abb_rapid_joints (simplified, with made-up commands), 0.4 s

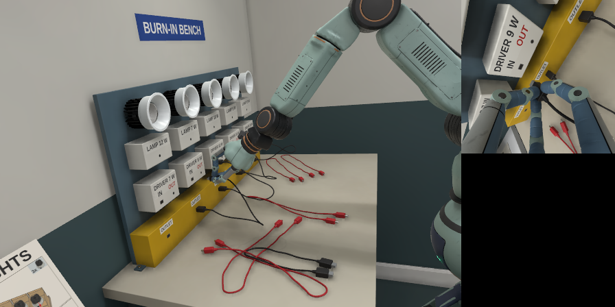R joints -12 23 109 48 -18 141, 631 78 968, 78 -6 -62, -62 5 -78, 9, tips 0 -6 143, 15 4 145, -14 4 146. Torso joints 229. Base. Camera 180 926 1298, 41 -87 -27, -91 -39 -13
MoveAbsJ [-11.5,22.6,109.0,48.5,-18.0,141.3], v10, fine, tool0;
g_MoveTo 8.6;
Set_thumb [0.0,-6.2,143.2];
Set_index [15.0,4.4,144.7];
Set_middle [-14.5,4.0,145.6];
Set_torso [229.4];
Set_base [0.0,0.0,0.0];

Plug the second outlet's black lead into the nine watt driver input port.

MoveAbsJ [-11.0,26.9,103.8,47.1,-19.3,143.1], v80, fine, tool0;
g_MoveTo 10.8;
Set_thumb [0.0,2.8,138.2];
Set_index [-17.0,-5.6,122.7];
Set_middle [19.5,-6.0,120.6];
